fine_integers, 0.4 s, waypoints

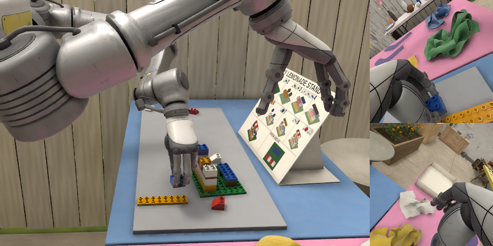R 689 -400 352, 0 0 -100, 100 0 0, 104, tips 9 -10 133, 25 112 135, 7 113 135, -11 113 131. L 509 -153 93, 0 0 -100, -23 97 0, 25, tips 15 -30 134, 26 -71 135, 7 -71 135, -11 -44 64. Base. Camera 447 -998 538, 9 94 -34, 100 -8 2
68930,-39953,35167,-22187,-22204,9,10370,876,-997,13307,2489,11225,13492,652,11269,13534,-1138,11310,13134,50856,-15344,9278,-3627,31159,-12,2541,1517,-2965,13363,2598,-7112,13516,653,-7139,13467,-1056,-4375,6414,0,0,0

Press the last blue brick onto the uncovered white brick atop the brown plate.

68903,-39983,35141,-22189,-22204,13,10370,877,-993,13308,2491,11221,13493,655,11266,13535,-1140,11305,13136,58771,-9590,12824,-2002,31385,4,1087,1818,-6221,12062,2340,-5300,12921,590,-5581,12835,-1057,-4509,6116,-1,0,0
